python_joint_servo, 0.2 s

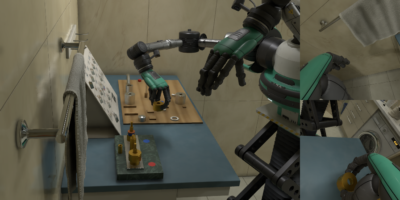R joints 86 64 -76 90 122 -91 -87, 459 -269 137, -1 1 -100, -40 92 1, 34, tips 15 23 124, 24 71 125, 6 72 125, -10 42 56, -22 42 51. L joints 99 40 -46 93 62 -108 37, 560 206 402, 0 0 -100, -100 0 0, 96, tips 15 12 123, 21 -106 124, 4 -106 125, -13 -107 122, -28 -104 102. Torso joints 213. Base. Camera 1053 780 669, -43 -81 -39, -89 45 5
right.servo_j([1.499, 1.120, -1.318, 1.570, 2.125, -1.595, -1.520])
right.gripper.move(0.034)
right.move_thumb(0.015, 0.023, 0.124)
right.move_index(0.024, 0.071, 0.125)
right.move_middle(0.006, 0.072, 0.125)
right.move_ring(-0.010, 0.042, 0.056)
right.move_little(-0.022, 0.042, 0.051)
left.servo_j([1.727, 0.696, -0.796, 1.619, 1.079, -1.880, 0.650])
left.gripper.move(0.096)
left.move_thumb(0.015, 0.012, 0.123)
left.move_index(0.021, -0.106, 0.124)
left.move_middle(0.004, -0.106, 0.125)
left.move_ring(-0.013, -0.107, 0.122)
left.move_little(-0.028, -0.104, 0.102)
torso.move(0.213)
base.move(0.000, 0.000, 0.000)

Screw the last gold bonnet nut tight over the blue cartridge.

right.servo_j([1.532, 0.924, -1.307, 1.337, 2.077, -1.638, -1.532])
right.gripper.move(0.019)
right.move_thumb(0.017, 0.044, 0.118)
right.move_index(0.023, 0.059, 0.122)
right.move_middle(0.006, 0.061, 0.121)
right.move_ring(-0.010, 0.041, 0.057)
right.move_little(-0.021, 0.042, 0.050)
left.servo_j([1.728, 0.697, -0.795, 1.619, 1.080, -1.880, 0.650])
